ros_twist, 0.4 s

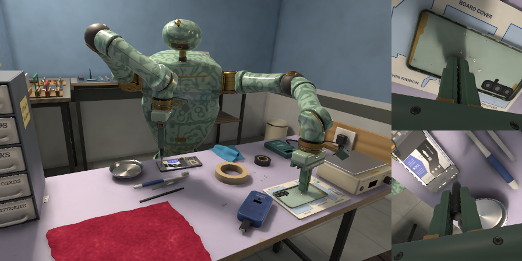R 552 -72 106, 1 -1 -100, 99 -14 2, 11. L 683 370 23, 7 2 -100, 53 -85 2, 2. Base. Camera 1282 -34 419, -94 9 -34, 8 100 5

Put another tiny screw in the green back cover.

right_twist: {linear: {x: 0.002, y: 0.002, z: -0.001}, angular: {x: 0.01, y: -0.01, z: -0.53}}
right_gripper: {position: 0.000}
left_twist: {linear: {x: 0.000, y: 0.000, z: 0.000}, angular: {x: 0.00, y: 0.00, z: 0.00}}
left_gripper: {position: 0.005}
cmd_vel: {linear: {x: 0.000, y: 0.000}, angular: {z: 0.000}}
